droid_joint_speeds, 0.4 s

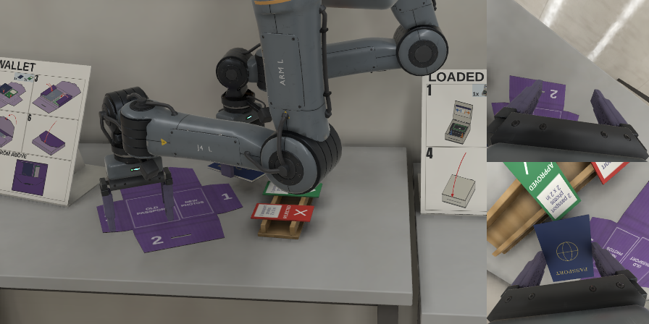R joints -20 7 -18 111 10 -90 27, 294 -172 865, 0 0 -100, 30 95 -1, 87. L joints -10 -2 -8 104 -31 -96 -13, 356 146 891, 0 0 -100, 78 63 0, 94. Torso joints 594. Base. Camera -360 1237 1585, 38 -82 -42, -92 -39 -6

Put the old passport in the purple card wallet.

[0.58, -0.15, -0.38, -0.55, 0.35, -0.05, 0.67, 0.11, 0.00, 0.00, 0.00, 0.00, 0.00, 0.00, 0.00, 0.00, 0.000, 0.000, 0.000, 0.000]
